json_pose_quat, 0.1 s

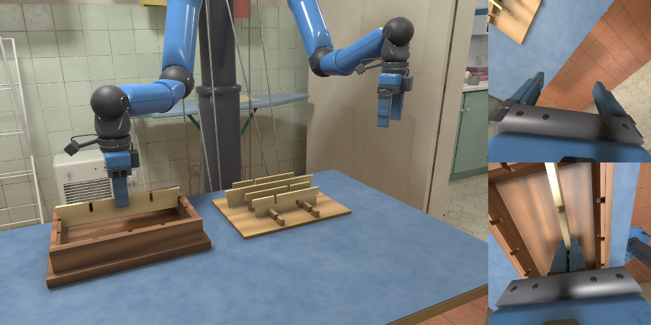R 358 -570 910, 0 -2 -100, -98 21 0, 8. L 575 111 1037, 0 0 -100, -28 96 0, 94. Camera 1163 -796 1252, -77 55 -31, 59 81 -3
{"right": {"position": [0.358, -0.570, 0.910], "rotation": [0.006, 0.629, -0.778, 0.006], "gripper": 0.008}, "left": {"position": [0.575, 0.111, 1.037], "rotation": [0.001, -0.140, 0.990, 0.000], "gripper": 0.094}}

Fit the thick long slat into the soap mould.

{"right": {"position": [0.358, -0.569, 0.907], "gripper": 0.000}}
